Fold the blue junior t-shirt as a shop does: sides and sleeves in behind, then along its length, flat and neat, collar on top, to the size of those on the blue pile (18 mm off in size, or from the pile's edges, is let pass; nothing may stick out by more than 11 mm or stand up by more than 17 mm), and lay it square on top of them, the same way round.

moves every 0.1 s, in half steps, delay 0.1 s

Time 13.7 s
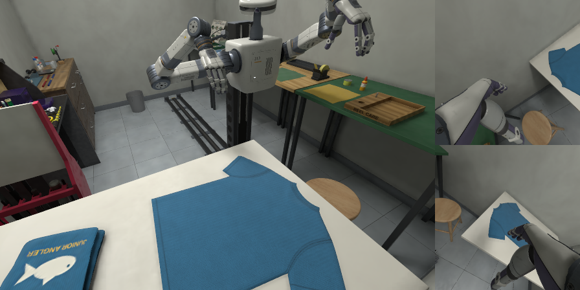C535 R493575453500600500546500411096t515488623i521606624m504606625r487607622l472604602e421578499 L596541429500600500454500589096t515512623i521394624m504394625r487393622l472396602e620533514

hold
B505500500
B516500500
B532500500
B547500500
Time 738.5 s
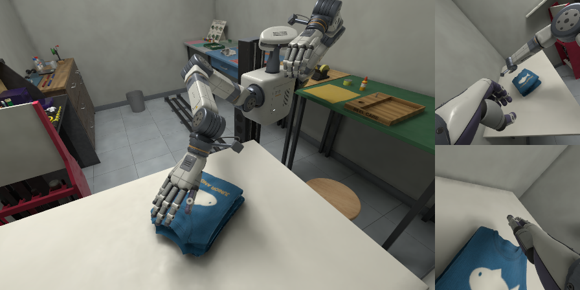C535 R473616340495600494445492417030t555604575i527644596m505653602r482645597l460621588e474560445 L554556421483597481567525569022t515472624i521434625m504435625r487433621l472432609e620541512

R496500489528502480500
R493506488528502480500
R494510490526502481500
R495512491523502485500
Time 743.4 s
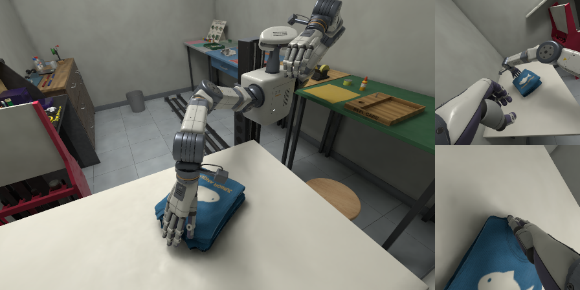C535 R476629341525592532442540429030t555604575i527644596m505653602r482646596l461620588e482576427 L554556421483597481568525569022t515472624i521434625m504435625r487433621l472432609e620541512

R505500509
R504500507i500499501
R503500505i501500500r500499501
Ri500499500
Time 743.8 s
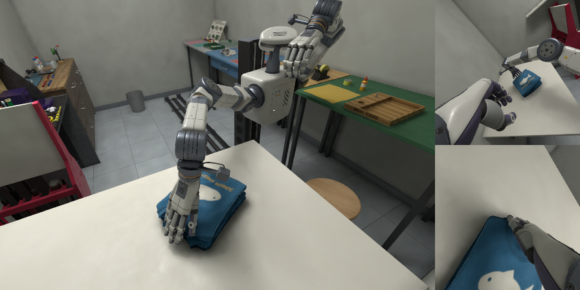C535 R477629343525592532442540429030t555604575i527644597m505653602r482646597l461620588e482574428 L554556421483597481568525569022t515472624i521434625m504435625r487433621l472432609e620541512

hold
Ri500501499r500498502
Ri500500501
R500500500i500500501r500497503
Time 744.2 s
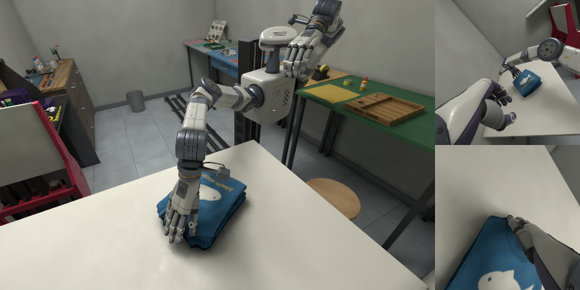C535 R477629343525592532442540429030t555604575i527645596m505653602r482646596l461621588e481574428 L554556421483597481568525569022t515472624i521434625m504435625r487433621l472432609e620541512

R497494495498500501500i500499500
R495486491497502502500i500501498
R495476491493502504500
R496470497490502508500i500501498r500501499
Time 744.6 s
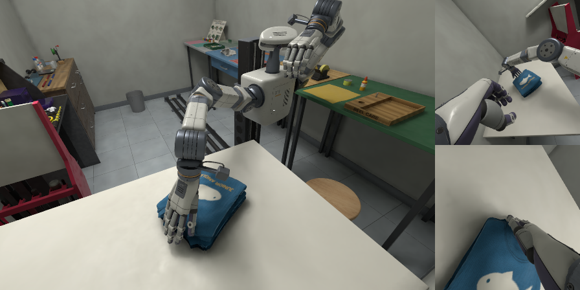C535 R477627342524592530442539429029t555604575i527642598m505653602r482643599l461621588e482574428 L554556421483597481568525569022t515472624i521434625m504435625r487433621l472432609e620541512

R500466504487500510500
R502462508486500512500
R506462510486500512500r500501499
R507466512484500513500
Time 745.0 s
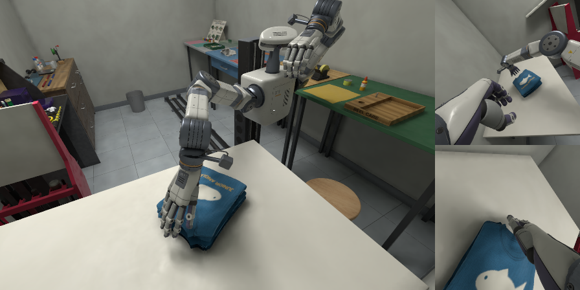C535 R477621342518596523439529426028t555604575i526641600m505653602r482644598l461621588e480570432 L554556421483597481568525569022t515472624i521434625m504435625r487433621l472432609e620541512

R511478515486500512500
R511488519488500511500
R515496526490502510500
R519496535488502511500
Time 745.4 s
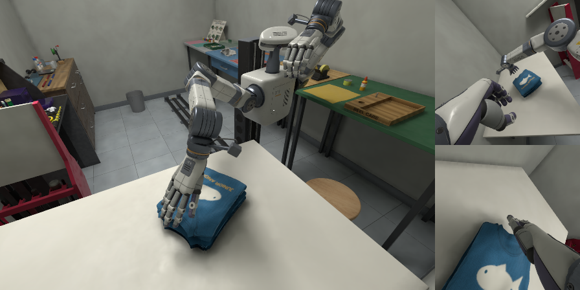C535 R478617345511598514437518424028t555604575i526641600m505653602r482645597l461621588e477564439 L554556421483597481568525569022t515472624i521434625m504435625r487433621l472432609e620541512

R527496544490502510500
R531496551490504510500e498456549
R533498555490506508500e500458550
R535500558491506509500e490472547
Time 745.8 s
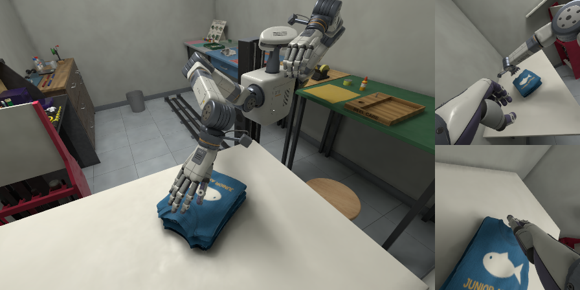C535 R483617353504600507435508425028t555604575i526641600m505653602r482645597l461621588e475557447 L554556421483597481568525569022t515472624i521434625m504435625r487433621l472432609e620541512

R535500558493506508500e478490539
R534500557495506507500e475500532
R533500555497506506500e476504527
R535500554497506506500e479508523
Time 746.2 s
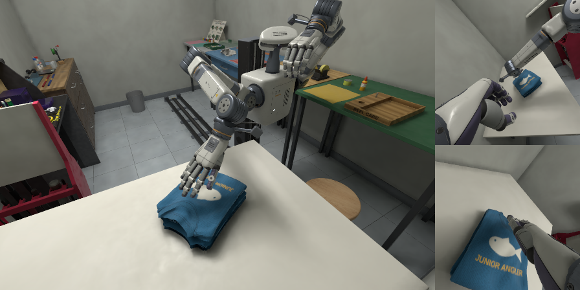C535 R489617363499600502431500427028t555604575i526641600m505653602r482645597l461621588e472553455 L554556421483597481568525569022t515472624i521434625m504435625r487433621l472432609e620541512

R535502554497506506500e487500521
R536506556497506504500e489500517
R536506556497506504500e486504512
R536508556497508504500e490504510
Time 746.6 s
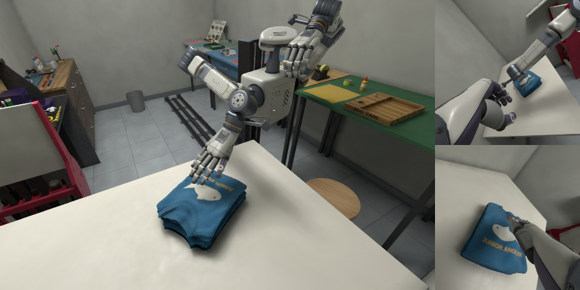C535 R495617374495600499429496430028t555604575i526641600m505653602r482645597l461621588e470553459 L554556421483597481568525569022t515472624i521434625m504435625r487433621l472432609e620541512

R535510554500508504500e493506504
R535512554499508503500e491510500
R534512552499508503500e494508497
R532514549497508504500
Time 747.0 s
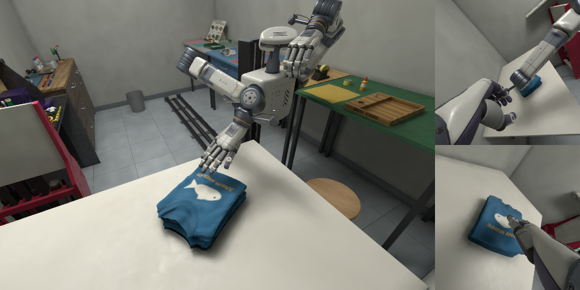C535 R502619384493600498425493434028t555604575i526641600m505653602r482645597l461621588e468555461 L555556421483597481568525569022t515472624i521434625m504435625r487433621l472432609e620541512

R531516547499508503500
R532516544499506503500
R528518542500506504500
R526520538500508504500
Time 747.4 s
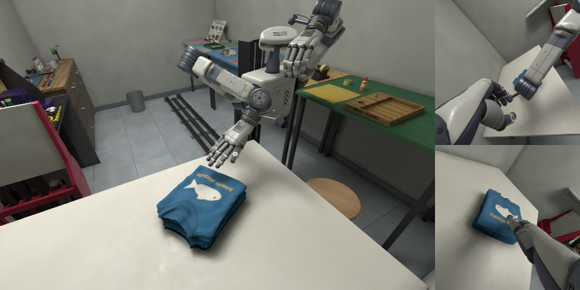C535 R508622393490599496422490438028t555604575i526641600m505653602r482645597l461621588e469554460 L554556421483597481568525569022t515472624i521434625m504435625r487433621l472432609e620541512

R526528538500508504500
R527534536500508504500
R524540530500508504500
R518544524499508503500
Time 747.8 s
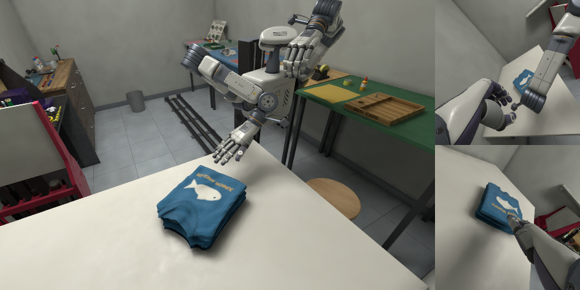C535 R513628400486599497419487443028t555604575i526641600m505653602r482645597l461621588e475551456 L554556421483597481568525569022t515472624i521434625m504435625r487433621l472432609e620541512

R511544516
R505542509500502500500
R501540502
R499538498
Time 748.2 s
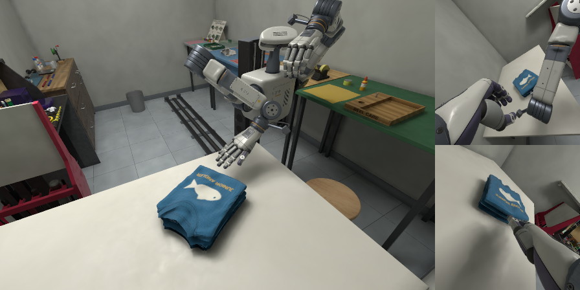C535 R514635402485599497418486444028t555604575i526641600m505653602r482645597l461621588e477552452 L554556421483597481568525569022t515472624i521434625m504435625r487433621l472432609e620541512

R498538497
R497536495
R494534494
R493532492
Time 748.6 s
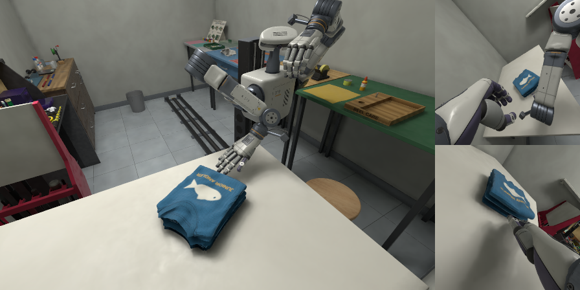C535 R514642402485599497418486444028t555604575i526641600m505653602r482645597l461621588e478554448 L554556421483597481568525569022t515472624i521434625m504435625r487433621l472432609e620541512

R494522494
hold
R499502498
hold
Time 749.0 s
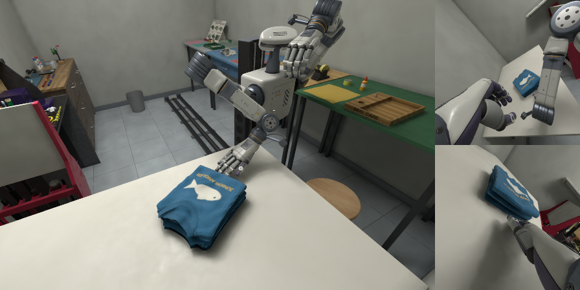C535 R513646401486599497418486444028t555604575i526641600m505653602r482645597l461621588e478556445 L554556421483597481568525569022t515472624i521434625m504435625r487433621l472432609e620541512

hold
R500500496
R501502493
R499502489
R497502490
R492500493
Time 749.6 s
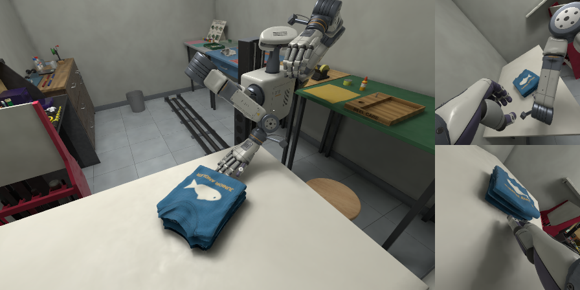C535 R513646400486599497418486444028t555604575i526641600m505653602r482645597l461621588e478557445 L554556421483597481568525569022t515472624i521434625m504435625r487433621l472432609e620541512

R486500496500496500500
R483500498500494500500
R482500501500494500500m500499502
R480500502500494500500m500499502
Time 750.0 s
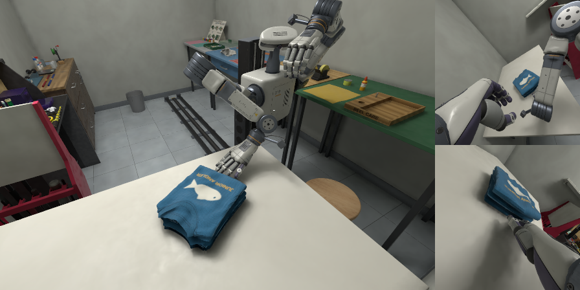C535 R511646399486599497419486443028t555604575i526641600m504653601r482645597l461621588e476557446 L554556421483597481568525569022t515472624i521434625m504435625r487433621l472432609e620541512

R478500501500492500500
R474500498500492500500m500500501
R471502498500490500500
R470502496500490500500m500501499
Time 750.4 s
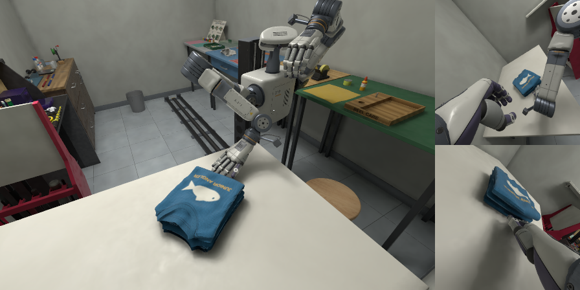C535 R507646399485599496422486439028t555604575i526641600m504653603r482645597l461621588e473557450 L554556421483597481568525569022t515472624i521434625m504435625r487433621l472432609e620541512

R469500499502490499500
R469500497502490499500
R467500498500488500500
R469502497500488500500
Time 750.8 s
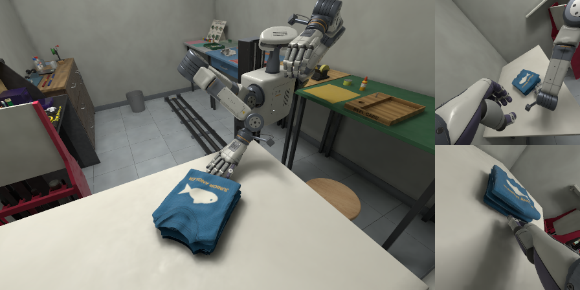C535 R501646398486599495426486434028t555604575i526641600m504653604r482645597l461621588e469556456 L555556421483597481568525569022t515472624i521434625m504435625r487433621l472432609e620541512

R470502496500490500500m501502497
R475502496502492499500
R479500496502494499500m501502496
R487500498m500502496
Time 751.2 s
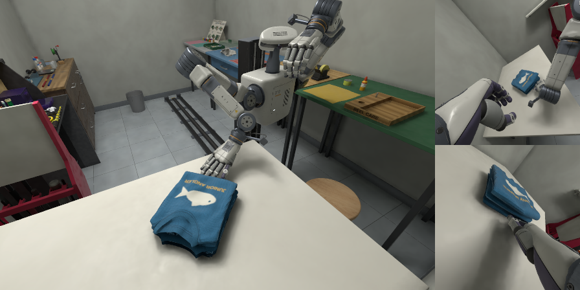C535 R496646398486599494431486429028t555604575i526641600m504652604r482645597l461621588e467555462 L554556421483597481568525569022t515472624i521434625m504435625r487433621l472432609e620541512

Rm500502495
hold
Rm500501495l500499500
Rm500501499
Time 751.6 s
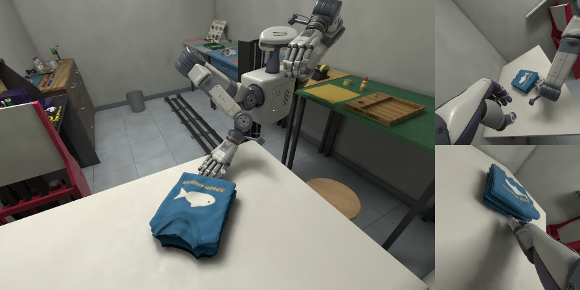C535 R494646398486599494432486428028t555604575i526641600m505653601r482645597l461621588e466555464 L554556421483597481568525569022t515472624i521434625m504435625r487433621l472432609e620541512

R499500498500498500500l499502497
R495500496m500500501l499504495
R490500494500496500500i500501498m500499501
R483500494500496500500i501502496m500499501
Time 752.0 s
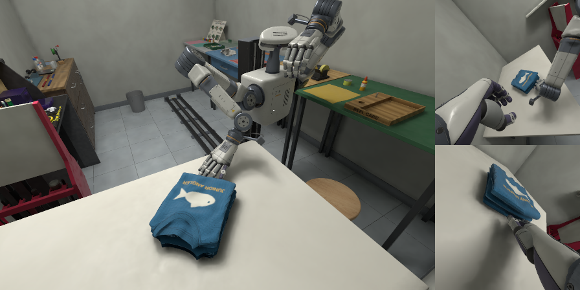C535 R494646397486599494432486428029t555604575i526641600m504654601r482645597l461620589e466555464 L554556421483597481568525569022t515472624i521434625m504435625r487433621l472432609e620541512

R479500491500494500500
R476502490500494500500i501504495
R475500489500494500500i501504494m500499501e483510519
R474500487500494500500i501504494e476518518
